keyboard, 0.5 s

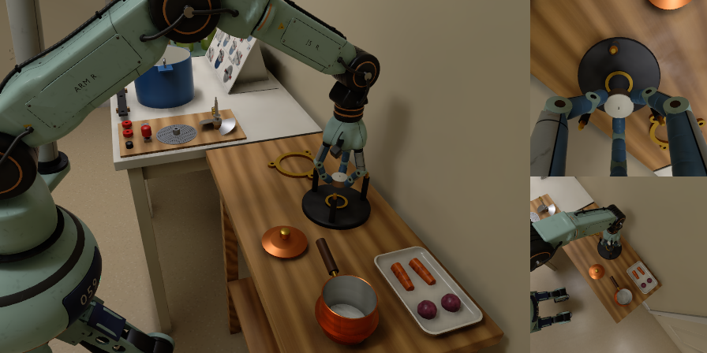R 172 539 780, 0 100 -1, -63 1 78, 33, tips 0 -24 146, 21 12 146, -21 13 146. Camera 626, 1 57 82, 100 -1 0

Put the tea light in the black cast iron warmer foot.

> d1 f50 x15
